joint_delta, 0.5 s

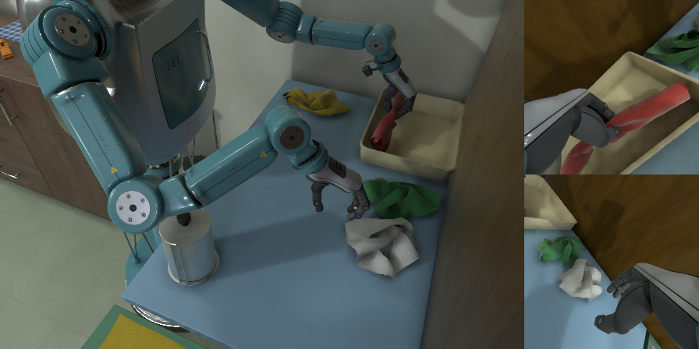R joints 42 25 -34 102 27 -84 25, 544 -166 972, 0 -1 -100, 98 21 0, 47, tips 15 16 124, 21 78 125, 4 78 125. L joints 45 30 -27 67 36 -67 8, 600 335 884, -13 1 -99, -99 3 13, 0, tips 16 -42 122, 22 -56 125, 4 -56 124. Torso joints 368. Base. Camera 602 -713 1582, -26 67 -70, 93 37 0

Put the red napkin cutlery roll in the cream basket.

R500500500500500500500501t500500500i500500500m500500500 L523465489398486535488500t501488495i499509497m500502499 B500500500
